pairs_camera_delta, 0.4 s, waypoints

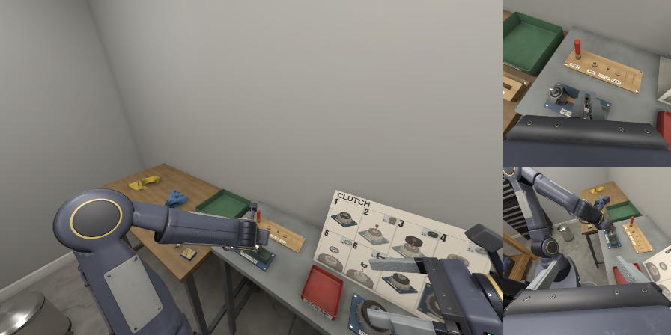R 225 214 300, -73 29 61, 58 -22 79, 110. L 22 268 664, 19 38 90, 96 13 -26, 9. Base. Camera 1554, 0 -89 -46

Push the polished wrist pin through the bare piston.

R: position x=+0 y=+0 z=+0 | L: position x=-1 y=+4 z=-2 rotation rx=+5.8 ry=+0.3 rz=-1.3 grip=-2
